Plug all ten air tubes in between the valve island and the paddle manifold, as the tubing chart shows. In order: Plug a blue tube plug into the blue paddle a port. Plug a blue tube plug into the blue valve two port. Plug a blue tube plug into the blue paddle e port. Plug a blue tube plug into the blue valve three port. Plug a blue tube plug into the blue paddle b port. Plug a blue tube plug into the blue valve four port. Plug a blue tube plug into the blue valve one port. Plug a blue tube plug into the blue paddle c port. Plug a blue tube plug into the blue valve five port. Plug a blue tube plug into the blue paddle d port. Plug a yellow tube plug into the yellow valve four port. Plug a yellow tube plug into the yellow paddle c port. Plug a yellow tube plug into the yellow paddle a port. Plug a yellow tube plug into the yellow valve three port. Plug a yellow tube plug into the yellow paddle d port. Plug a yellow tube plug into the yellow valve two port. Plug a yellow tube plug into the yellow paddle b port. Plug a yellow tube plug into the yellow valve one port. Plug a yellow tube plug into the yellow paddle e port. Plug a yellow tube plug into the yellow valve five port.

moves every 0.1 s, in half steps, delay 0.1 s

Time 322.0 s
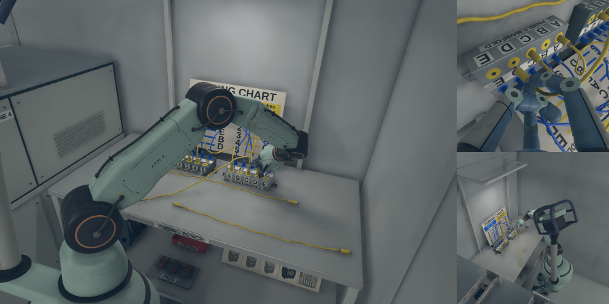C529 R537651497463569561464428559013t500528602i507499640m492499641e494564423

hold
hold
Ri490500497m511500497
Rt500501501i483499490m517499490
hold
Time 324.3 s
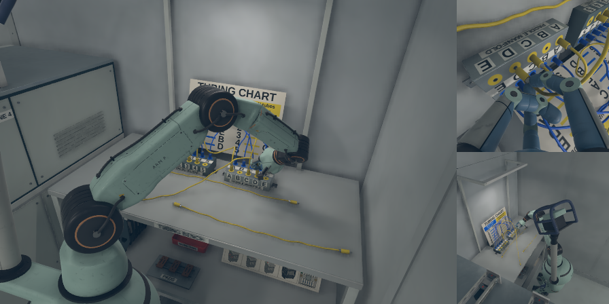C529 R537653496460567562467426559012t500528601i507499640m492498641e496565423

R498500499500500500500
hold
hold
R501502503
R501504504
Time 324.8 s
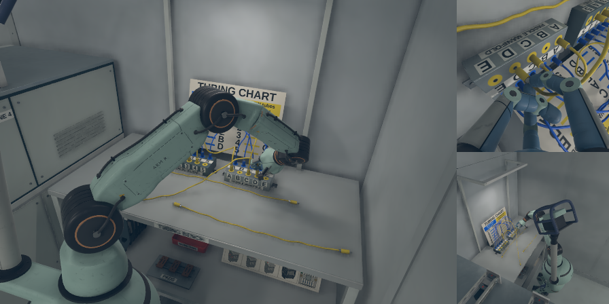C529 R537653496459567562467426559012t500527601i507499640m493498641e496566423

R501510503
R502516501
R503522499t500500499
R501528498
R500528500i482494488m516496490
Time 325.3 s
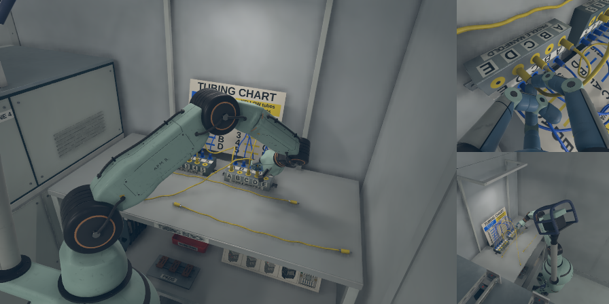C529 R537655496459567562467426558012t500528600i507502641m493501641e497567423

R500522500t500500501i482494488m517496490
hold
R499516504t500501502
R496500505
R496486507
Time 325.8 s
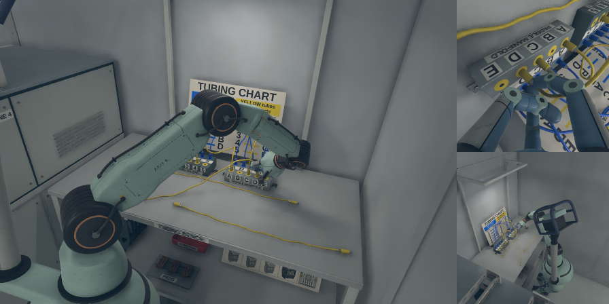C529 R537656496459567562467426559013t500528602i507504641m492503641e497568423

R496486505t500500499
Rt500499498i482497489m517499491
Ri483500490m517501491
Rm518502491
Rm518501490
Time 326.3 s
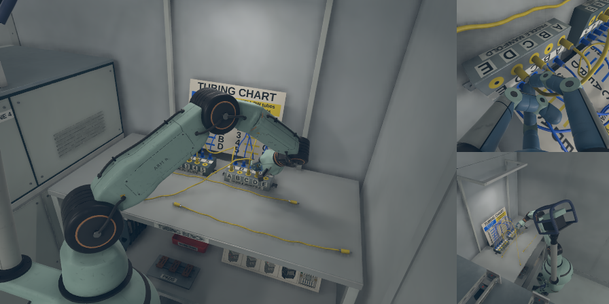C529 R537654497459567562467426559012t500528600i507499640m493498640e497567423

Rt500500501i504503502m496503502
Ri507504499m493504499
Rt500501502i507505499m493504499
Ri508507500m492506500
Ri507507505m493508505
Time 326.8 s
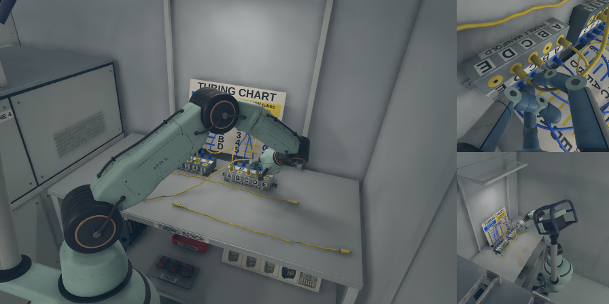C529 R537654497459567562467426559020t500528602i513502640m487501640e497567423

Rt500500499i502505505m497506505
R500502500t500499498m501504504
Ri499502503m501502503
Rm501502502
hold
hold
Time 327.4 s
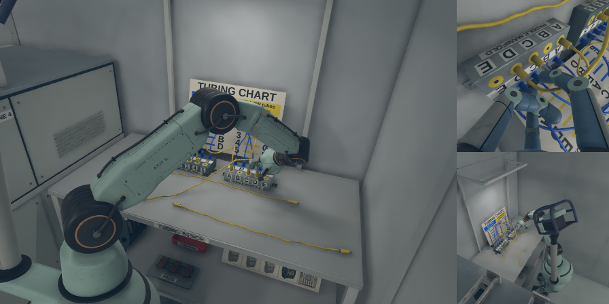C529 R537654497459567562467426559028t500527600i517510647m483509647e497567423

R501494498t500501501
R504486495t500501502
R508482488
R513482479
R521482467
R526482458
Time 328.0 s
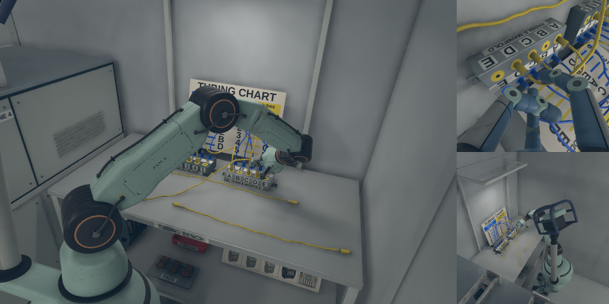C529 R539651494459567562467426559029t500529602i517510647m483510647e497565422

R530482451
R525484445499500502500
R504484434496504505500
R473484431490510514500
R433490446477518528500
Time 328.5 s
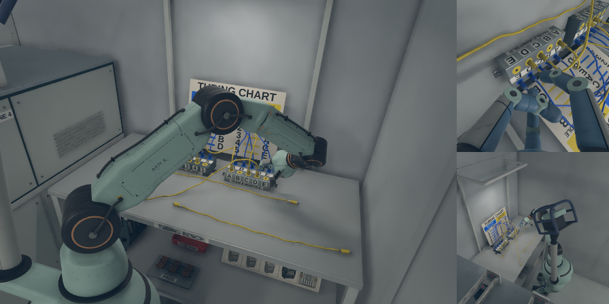C529 R544646480459567562470426560029t500528602i517510647m483510647e498562414

R401502469466526542500
R388510488457530550500
R387512494451532552500
R386514496443534549500
R385514498439534548500
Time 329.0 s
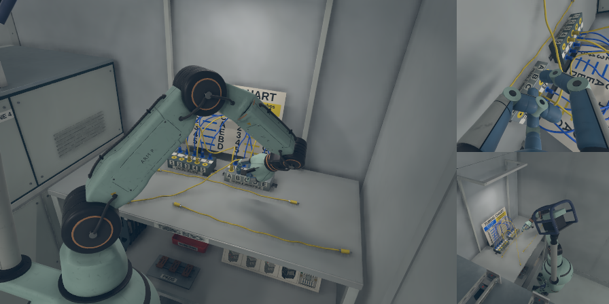C529 R519646471448568551512447584029t500529602i517510647m483510647e488550414

R389512501436534545500
R389512501433534542500
R387514499431534535500
R387514499428532530500
R385514500428528524500
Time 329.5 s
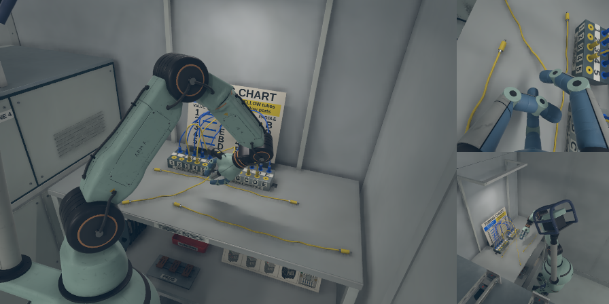C529 R488650469434570528551514585029t500529602i517510647m483510647e476545419

R387514501430524518500
R385512500431520512500
R385514498435514507500
R390514497445508502500
R396516499452502500500
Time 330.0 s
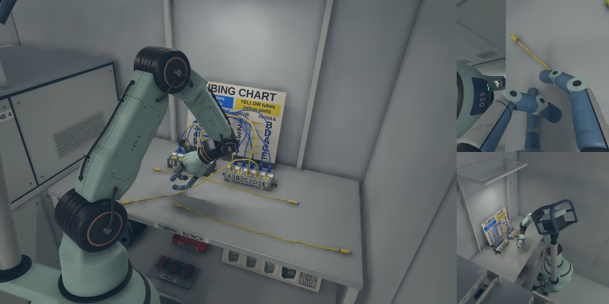C529 R453654467427568493561569540029t500529602i517510647m483510647e462544430

R413520498463498499500
R432524498475496501500
R453526498487496500500
R470526497496498501500
R486516498
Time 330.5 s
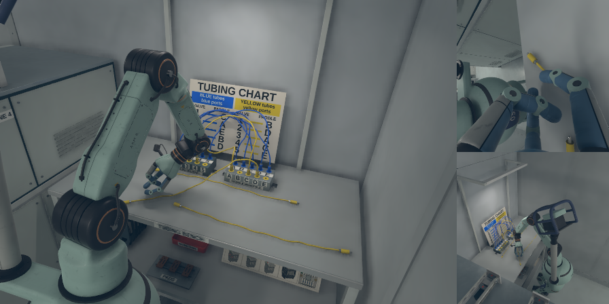C529 R434660466428565474561576522029t500528602i517510647m483510647e457548437

hold
hold
hold
R489502496
R475506492
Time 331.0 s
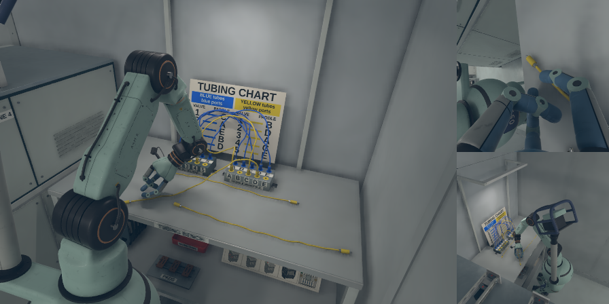C529 R432662465428564474560577522029t500529602i517510647m483510647e456549438

R466510489
R462514488
R466518489
R471520491
R480522496
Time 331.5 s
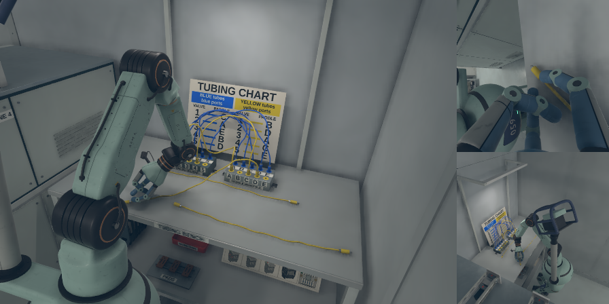C529 R423665462428564474561577522029t500529602i517510647m483510647e453549439

R489524496
R496520499
R498516499
hold
hold
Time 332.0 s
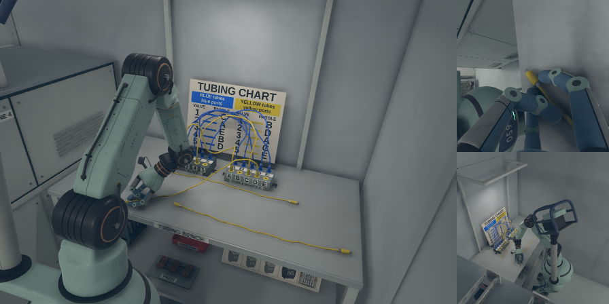C529 R421670462428564474560577522027t500528602i517507646m484508646e453552442

Ri499505500m499504501
Ri499507501m499506502
Ri490500500m509499500
Ri483494491m516494493
R500504500m515494492
Ri490497493m509497494
Ri493501497m508500497
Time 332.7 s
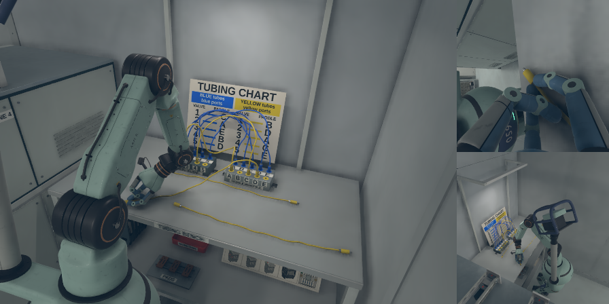C529 R420671462428564474560577522016t500528602i509504643m490504644e453552443

hold
Rt500500498
Rt500499498
hold
Ri493500497
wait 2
Rt500501501i489493495m511494495
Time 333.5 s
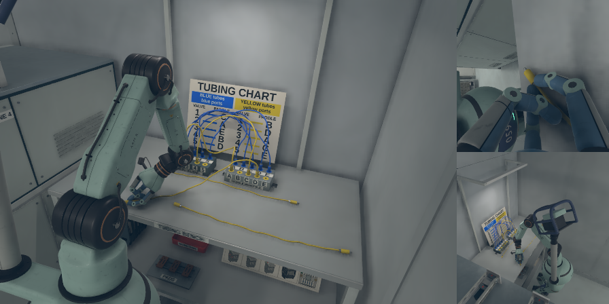C529 R420671462428564474561577522017t500527600i509505644m490505645e453552443

Rt500501502i485491490m515492490
hold
Ri486497491m515497491
Rt500500498i487500492m514500492
Rt500499498m514500493
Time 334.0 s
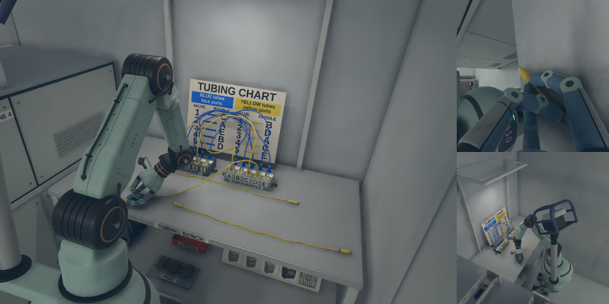C529 R420671462428564474561577522015t500528602i509500642m491500643e453552443

hold
hold
hold
R502478501
R503452503
R508424509511492493500
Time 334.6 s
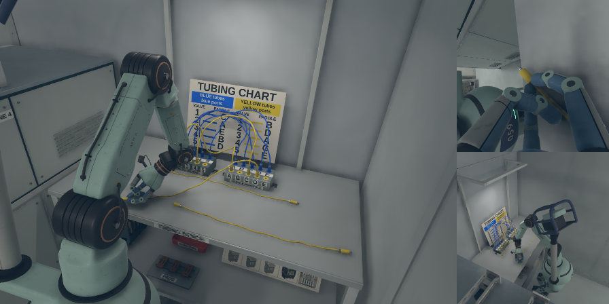C529 R421667462428564474561576522014t500527600i509501642m491501643e453551441

R516402517521482486500
R521386525530474478500
R529380536537470469500
R535380542537468463500
R538382545536468459500
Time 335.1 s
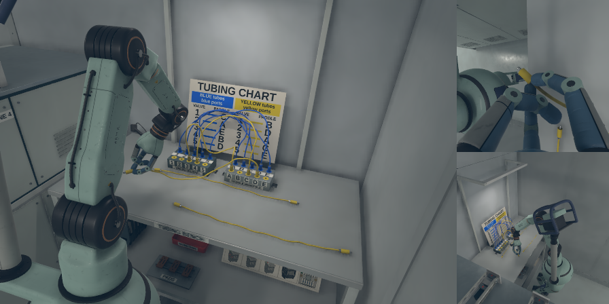C529 R427639469448583481566553553014t500527600i509501642m491501643e443533419

R542386553534470456500
R545390558531472455500
R549396563522476457500
R552404568516482457500
R557412574512486455500
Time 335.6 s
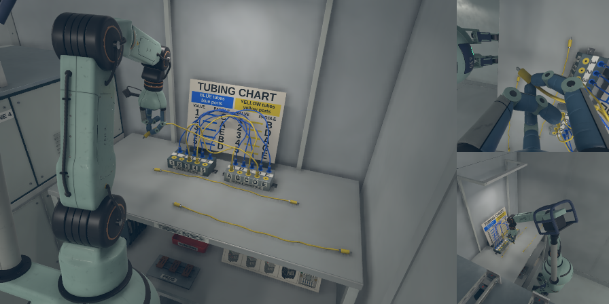C529 R441609485490599498561508579014t500527600i509501642m491501643e437526403

R557418578509490457500
R561428586508498461500
R564438591507504463500
R569450597509508465500
R566468598512510468500
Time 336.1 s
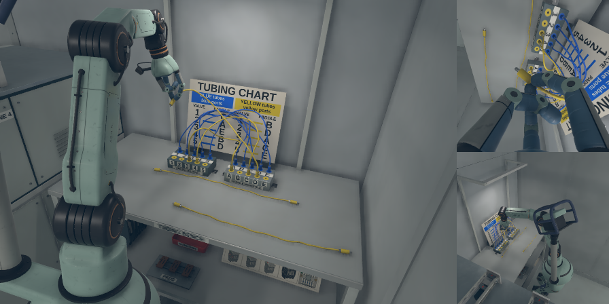C529 R461586511529595507556477580013t500527600i508501642m492501643e437532420

R553510592509508478500
R533556575506504487500
R503596543
R477620507
R464632487503500499500
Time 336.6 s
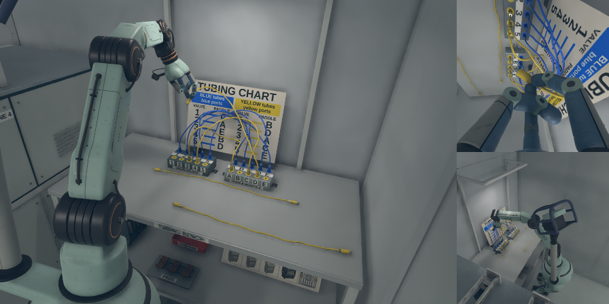C529 R467599527540591510556467576013t500528600i508501642m492500643e437541433

R466628481505504497500
R474610483518512491500
R481586488531522482500
R485568489536526478500
R488558492538526478500
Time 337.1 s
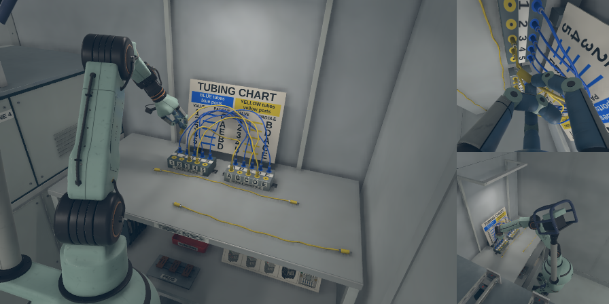C529 R461628523552584519560449562013t500527600i508501642m492500642e433539432

R491552495538526478500
R492552498538528478500
R492560500536526480500
R495566503533522481500
R498558506521514488500
